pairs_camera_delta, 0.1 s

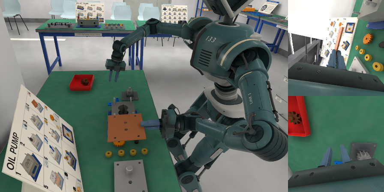R -191 -102 1198, -25 84 48, 91 4 40, 26. L -2 114 759, -99 4 -13, -4 85 52, 4. Base. Camera 638, 4 -85 -52

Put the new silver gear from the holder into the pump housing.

R: position x=+52 y=+13 z=-17 rotation rx=+1.1 ry=+0.2 rz=-6.9 | L: position x=+0 y=-2 z=-1 rotation rx=-0.2 ry=-0.6 rz=+0.9 grip=-4 | base forward=+0 left=+0 turn_left=+0.0
